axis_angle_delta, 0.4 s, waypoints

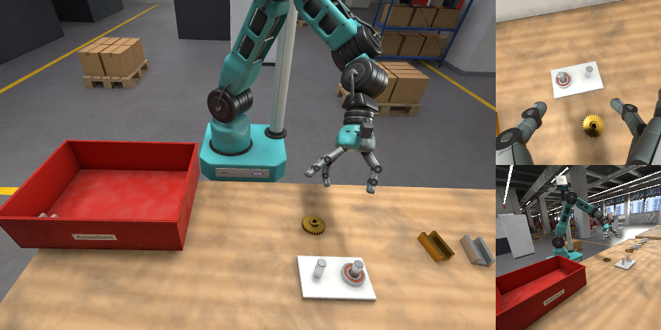R 418 281 205, 63 -11 -77, -16 -99 2, 75, tips 0 -45 122, 19 86 108, 0 44 123, -19 86 108. Camera 824 60 583, -77 1 -64, -2 100 3

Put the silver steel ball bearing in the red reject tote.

position: 9.2 3.6 -10.2; rotation: 0.04 -0.02 -1.00 19.4; gripper: 7.5; thumb: 0.0 0.1 0.0; index: 0.0 0.1 0.0; middle: 0.0 -0.1 0.0; ring: 0.0 0.1 0.0
